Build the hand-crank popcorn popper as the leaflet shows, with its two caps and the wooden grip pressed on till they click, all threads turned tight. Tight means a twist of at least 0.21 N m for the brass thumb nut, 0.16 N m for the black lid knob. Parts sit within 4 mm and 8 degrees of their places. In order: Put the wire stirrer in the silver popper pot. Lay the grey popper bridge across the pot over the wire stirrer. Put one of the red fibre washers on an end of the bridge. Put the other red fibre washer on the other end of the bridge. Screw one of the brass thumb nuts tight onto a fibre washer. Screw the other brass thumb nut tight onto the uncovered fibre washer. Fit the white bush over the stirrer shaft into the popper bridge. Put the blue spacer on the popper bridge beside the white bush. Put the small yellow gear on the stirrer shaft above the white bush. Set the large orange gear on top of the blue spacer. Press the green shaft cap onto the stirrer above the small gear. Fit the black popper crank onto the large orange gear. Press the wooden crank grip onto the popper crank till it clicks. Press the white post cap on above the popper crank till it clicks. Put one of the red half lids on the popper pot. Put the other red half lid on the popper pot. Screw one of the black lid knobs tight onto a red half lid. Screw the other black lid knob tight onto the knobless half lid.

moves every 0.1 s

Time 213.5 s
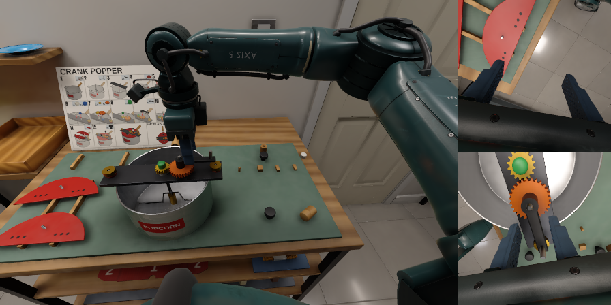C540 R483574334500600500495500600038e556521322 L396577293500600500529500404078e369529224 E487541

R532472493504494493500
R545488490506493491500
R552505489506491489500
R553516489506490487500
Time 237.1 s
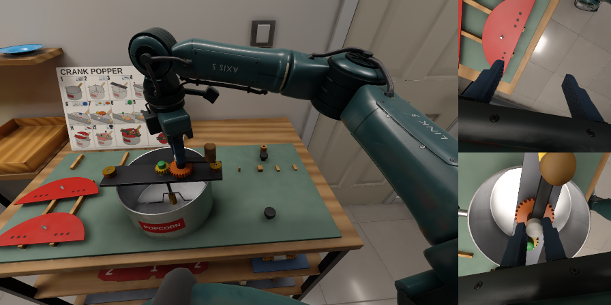C540 R476575334500600500548500412021e549531324 L396577293500600500529500404078e369529224 E487541

hold
hold
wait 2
R500499501500500500513
R500500501
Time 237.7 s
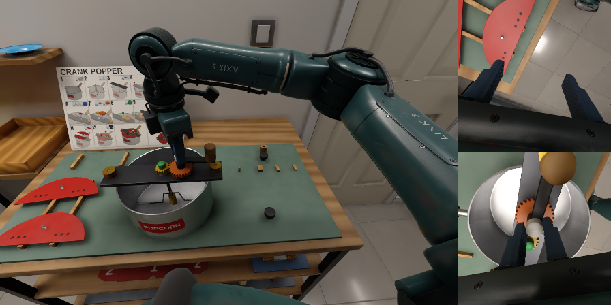C540 R476575334500600500548500412027e549531324 L396577293500600500529500404078e369529224 E487541

hold
hold
hold
R500500499
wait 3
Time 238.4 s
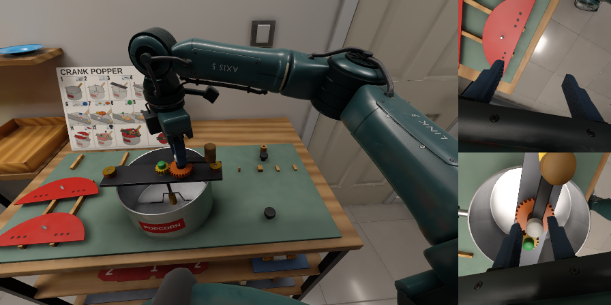C540 R476575334500600500548500412034e549532324 L396577293500600500529500404078e369529224 E487541

R502486500 L497507508500502500460
R507472499 L494516517500505500460e500501513
R522469497e522474496 L492528522500507500460
R538474494e537473495 L492539525500509500460e500505521
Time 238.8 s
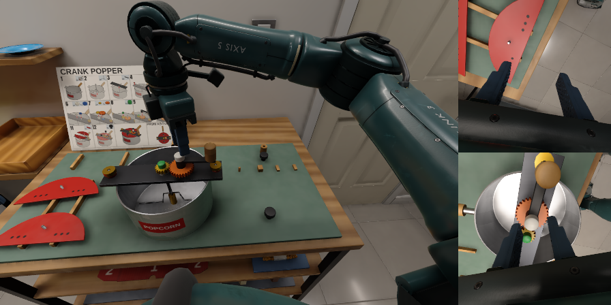C540 R481566333500600500548500412034e554525323 L394584299500600500523500403056e369529229 E487541

R548481492e547483495 L493544525500511500466
R552490491e552486491 L493545523501511500500
R553497491e552493489 L493539520501508500500
R553502491e551503488 L494531515501506500500
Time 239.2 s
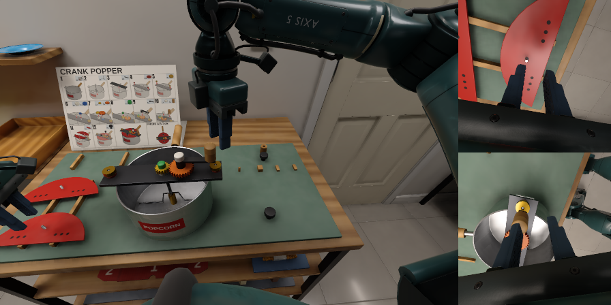C540 R503560328499600501548501412034e576519319 L391603309500600499508499400022e370531239 E487541

R553509491 L497517509
R551515491 L499505503
R548522491
R544529492
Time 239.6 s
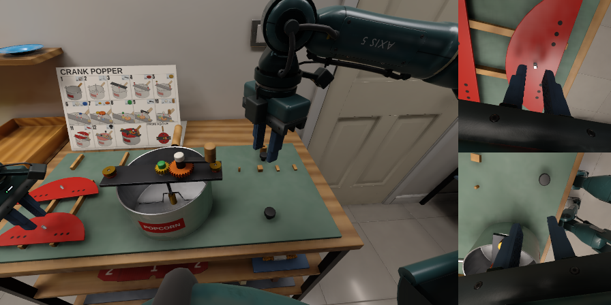C540 R525567324499600500548501413034e597525312 L390607311500600500505500400022e370532242 E487541

R536537494
R528543495
R517541497
R508535499
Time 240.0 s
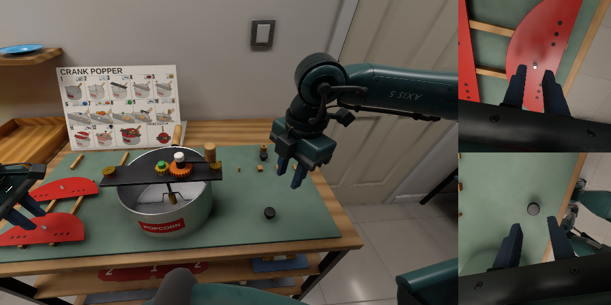C540 R537582322500600500548500412034e610534304 L390607311500600500505500400022e370532241 E487541

R503520499
R501506500
hold
hold
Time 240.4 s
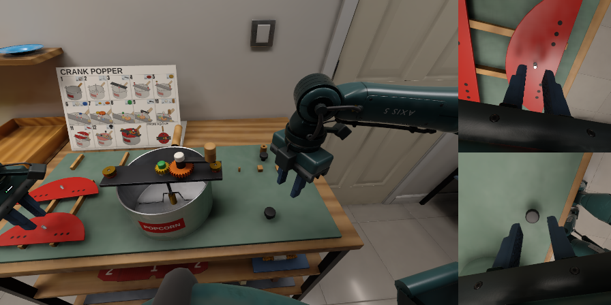C540 R538589321500600500548500412034e611537304 L390607311500600500505500400022e370532241 E487541

L500509500
L501518500e500509505
L500519500e500511505
Re499496500 L500514500e500508503
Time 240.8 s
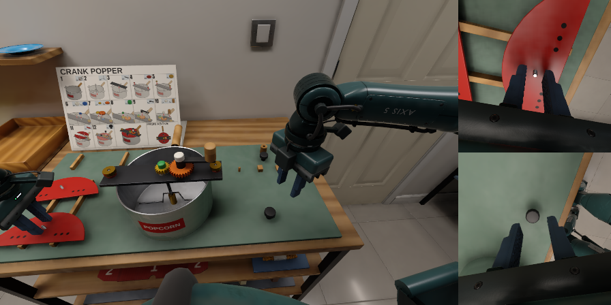C540 R538589321500600500548500412034e611537304 L390614311500600500505500400022e370534243 E487541

L500507500e500505502
Le500502501
hold
L500500500500500500478
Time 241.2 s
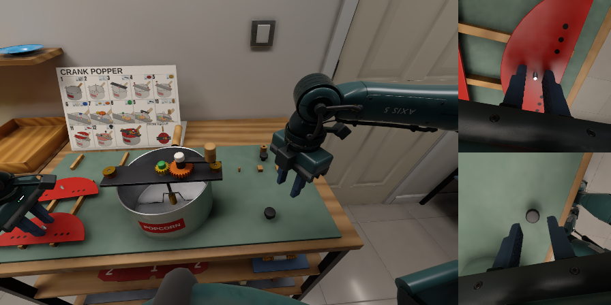C540 R538589321500600500548500412034e610536304 L390615311500600500505500400022e370536243 E487541

hold
hold
hold
hold
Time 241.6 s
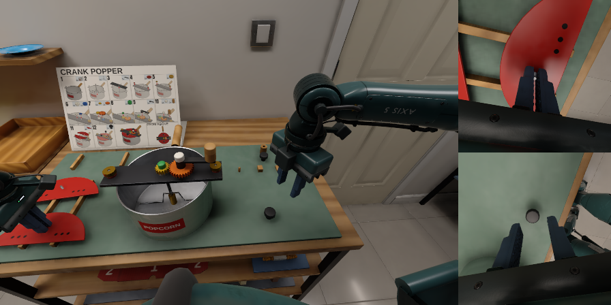C540 R538589321500600500548500412034e610536304 L390615311500600500505500400005e370536243 E487541

hold
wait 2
L500486500500497500500
L501471500500492500500
L506459500500480500500
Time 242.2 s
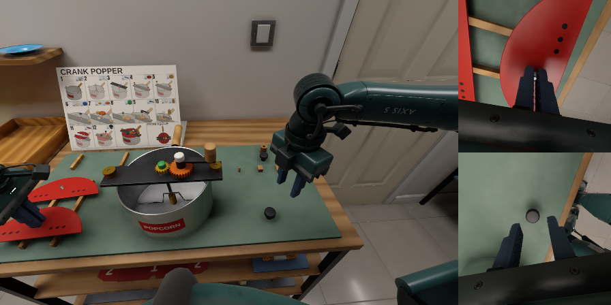C540 R538589321500600500548500412034e611536304 L391607311500600500515500401005e370535241 E487541

L511454499499469500500
L517455500499462500500
L523460500499458500500
L527467500499457500500e505483507
